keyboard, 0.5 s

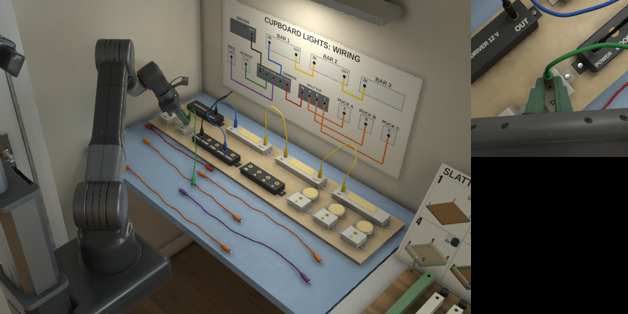R -167 1174 1726, 48 87 7, 14 0 -99, 12. Camera 1233, 1 61 79, 100 -1 0

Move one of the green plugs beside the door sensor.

> d2 f18 s2 j3 x12
